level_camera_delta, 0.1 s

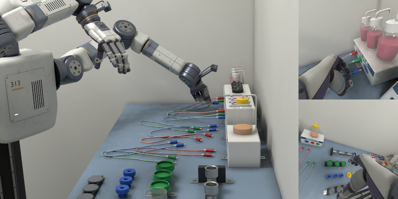R -125 269 1451, 0 100 0, 78 0 -63, 96, tips 15 -12 123, 21 106 124, 4 106 125, -13 107 122, -28 104 102. L 240 582 2112, 40 92 4, -4 6 -100, 0, tips 18 -37 106, 20 -52 108, 7 -44 67, -10 -42 60, -21 -41 54. Base. Camera 614, -1 25 97, 100 5 0

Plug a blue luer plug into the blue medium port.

R500500500 L504500499t500496498i500503498m500500500r500500499l500500500 B500500500
